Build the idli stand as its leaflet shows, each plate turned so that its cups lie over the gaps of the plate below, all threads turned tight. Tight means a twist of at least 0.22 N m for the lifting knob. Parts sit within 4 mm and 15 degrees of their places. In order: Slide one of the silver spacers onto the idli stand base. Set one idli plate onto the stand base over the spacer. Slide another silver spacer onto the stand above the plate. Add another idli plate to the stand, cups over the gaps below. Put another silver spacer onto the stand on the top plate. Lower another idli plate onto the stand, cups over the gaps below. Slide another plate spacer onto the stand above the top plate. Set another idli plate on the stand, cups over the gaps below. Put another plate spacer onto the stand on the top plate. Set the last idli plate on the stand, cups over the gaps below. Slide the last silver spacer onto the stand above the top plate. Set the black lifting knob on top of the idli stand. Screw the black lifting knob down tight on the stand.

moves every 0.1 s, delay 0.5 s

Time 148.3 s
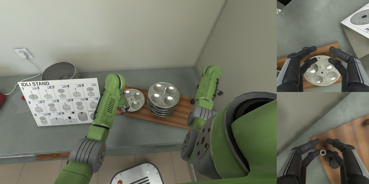C556 R611693361517598488445500417014t518486646i518515646m482516646r482484647e566626299 L474682339498600497414500551033t518525647i518475647m482476646r482524647e460623265

R499496499
R499486499m500499501r500500501
R497473500500498500500t500498501
R491463505500493501500m500497500
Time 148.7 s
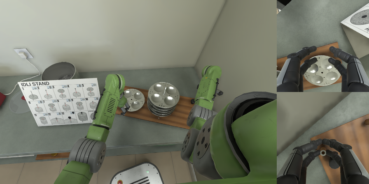C556 R611693361517598488445500417000t518493643i518505642m482514646r482486646e566626299 L474682339498600497414500551033t518525647i518475647m482476646r482524647e460623265

R485459510500487501500r500502500
R479464514500483502500m500497499r500503499e493484506
R477470516500481502500m500497499
R476475517500481502500
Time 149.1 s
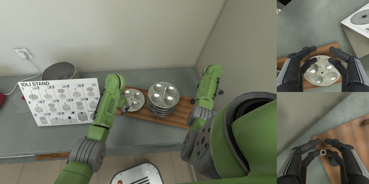C556 R611689361517598489445500417012t518486646i518514646m482516647r482484647e566625299 L474682339498600497414500551033t518525647i518475647m482476646r482524647e460623265

R476476517500481502500m500496499r500503499
R476474517500480502500
R475474517500480502500r500504498
R475475516500480502500m500496498
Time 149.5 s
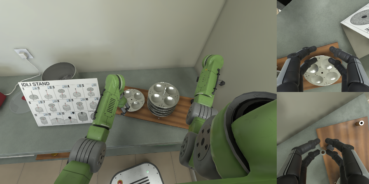C556 R603674367517598493465500406012t518486646i518514646m482515647r482485647e563620300 L474683339498600497414500551033t518525647i518475647m482476646r482524647e460623265

R476475516500481502500
R476475514500481502500
R477476512501480502500r500505498
R477478508501480502500m500496498
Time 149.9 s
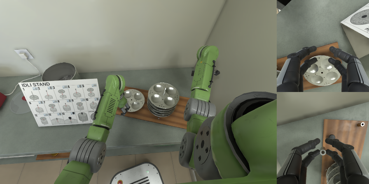C556 R595666374516599497489499401012t518486646i518514646m482515647r482485647e561617302 L474683339498600497414500551033t518525647i518475647m482476646r482524647e460623265

R476479505500480502500m500495498
R476480502500480501500r500505499
R476481499501480500500
R476483496501481500500
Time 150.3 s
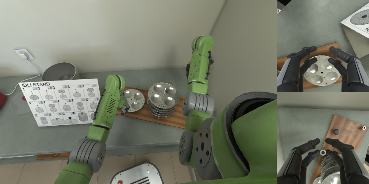C556 R584655381514599502521499402012t518486646i518514646m482515647r482485647e557610306 L474683339498600497414500551033t518525647i518475647m482476646r482524647e460623265

R477483493501481501500
R477485490501480500500
R477486487501480500500m500494498
R477487484501480499500r500506498
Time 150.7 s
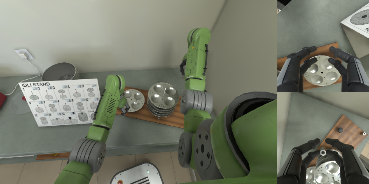C556 R575648383512599506545500411012t518486646i518514646m482515647r482485647e555607307 L474683339498600497414500551033t518525647i518475647m482476646r482524647e460623265

R477488481501481499500
R476489479501481499500
R477490479501480499500e493504482
R478490479501480499500m500493498e494507483
